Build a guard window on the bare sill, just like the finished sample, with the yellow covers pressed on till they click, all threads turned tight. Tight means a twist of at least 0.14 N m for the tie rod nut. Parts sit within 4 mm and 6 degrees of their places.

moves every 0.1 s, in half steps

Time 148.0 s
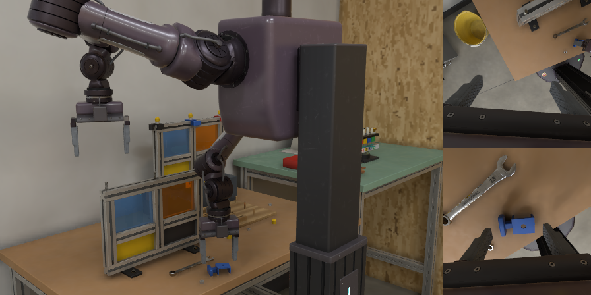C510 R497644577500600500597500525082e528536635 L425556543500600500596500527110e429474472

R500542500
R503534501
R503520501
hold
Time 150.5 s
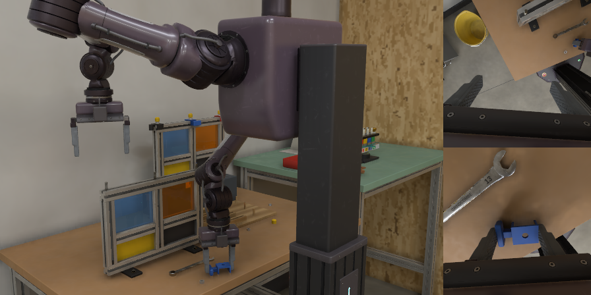C510 R497649577500600500596500528063e528539633 L425556543500600500596500527110e429474472

R495450504500462500500e477456512
R490438508500440500500
R481434511500426500500
R472436516498422501500
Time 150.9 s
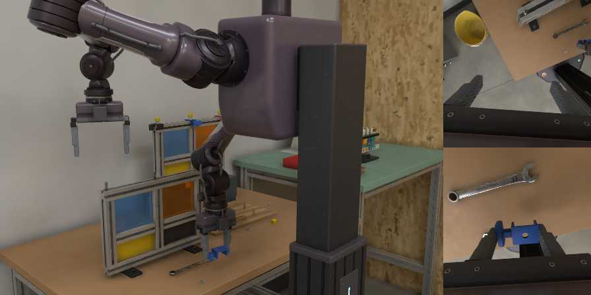C510 R494637579500600500577500564063e522527636 L425556543500600500596500527110e429474472

R467434520498422501500
R467434520500422500500
R469436519500422500500
R469436519500422500500e478422499
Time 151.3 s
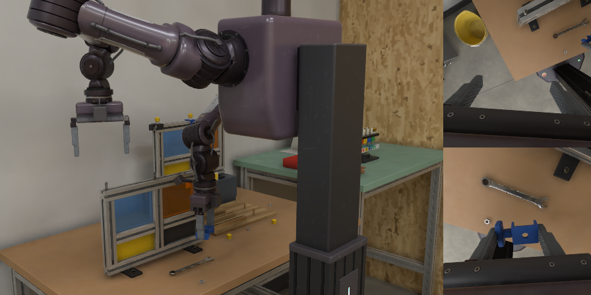C510 R487622583500600500526500597063e517512637 L425556543500600500596500527110e429474472

R467436520498420501500
R467436520498420501500
R467436520500422500500
R467436520500422500500
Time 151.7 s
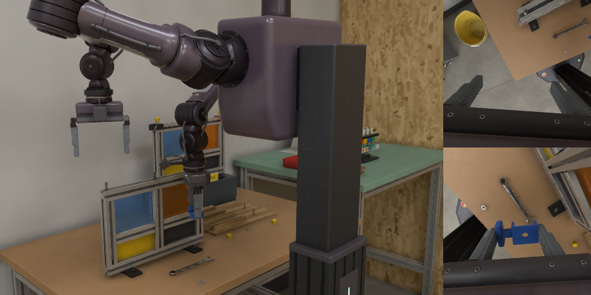C510 R479608588500600500465500594063e514495637 L425556543500600500596500527110e429474471

R465432521498428501500
R463428521499440503500
R458420525501464502500
R453416529
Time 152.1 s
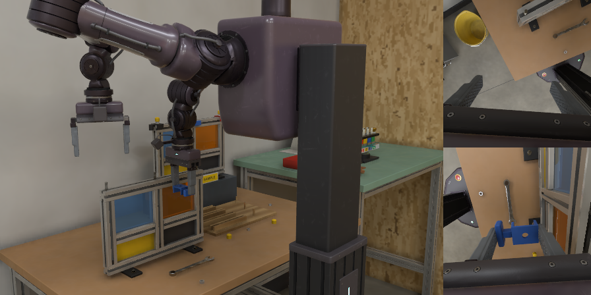C510 R471594592500600500430500571063e515481635 L425556543500600500596500527110e429474471

R455430528
R462448524500500500500
R471462519
R479474514
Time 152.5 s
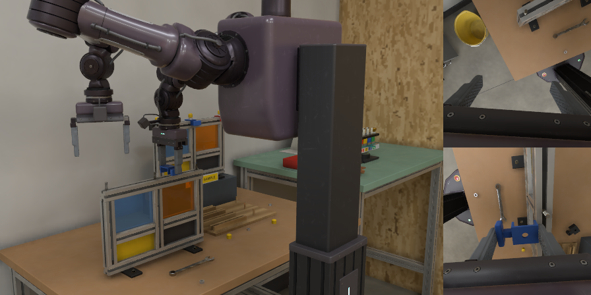C510 R460579598500600500428500570063e516474634 L425556543500600500596500527110e429474471

R490488508
hold
hold
hold
R485500505
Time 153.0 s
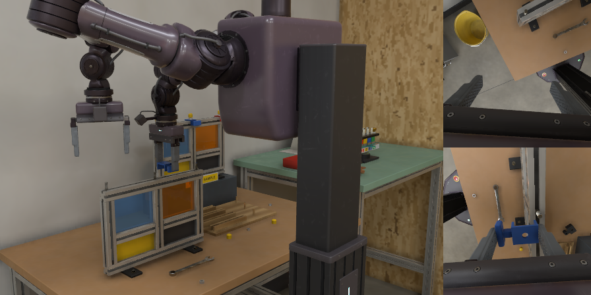C510 R459578599500600500428500570063e516474633 L425556543500600500596500527110e429474471

R467500509
R469502509
R477504506
R487518505
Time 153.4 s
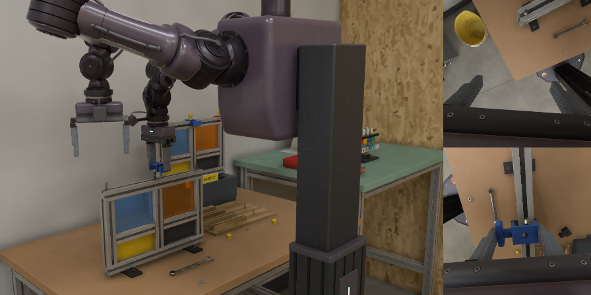C510 R452579601500600500428500570063e513475630 L425556543500600500596500527110e429474471

R497532503
R503532501
R502522499
hold
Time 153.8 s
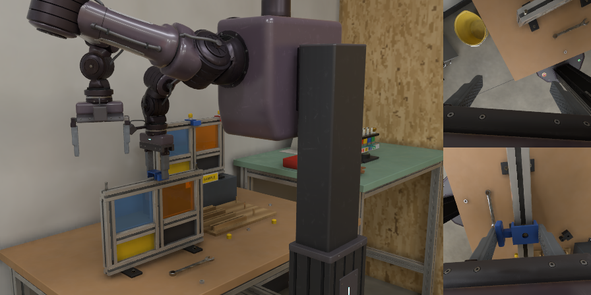C510 R451586601500600500428500570063e511480629 L425556543500600500596500527110e429474471

hold
R504498501
hold
hold
hold
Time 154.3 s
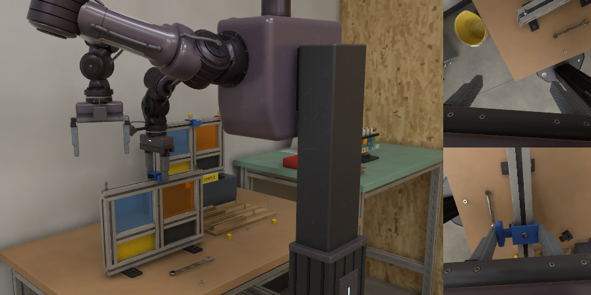C510 R451586601500600500428500570063e511480629 L425556543500600500596500527110e429474471

R503508501
R501516502
R502520499
R502518499
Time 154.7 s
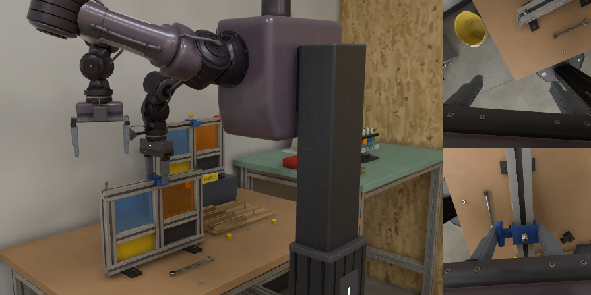C510 R451590601500600500428500570063e510482629 L425556543500600500596500527110e429474471

R503510501
hold
hold
R504502501500500500515
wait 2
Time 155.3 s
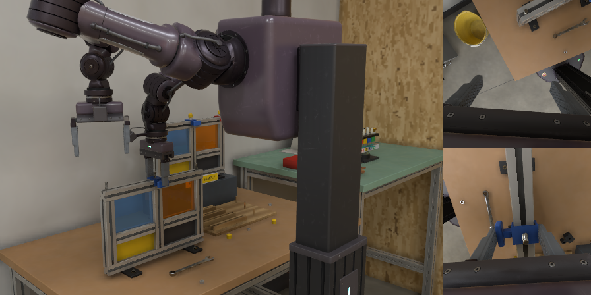C510 R451590601500600501428499570063e510483629 L425556543500600500596500527110e429474472

hold
hold
hold
R504484499
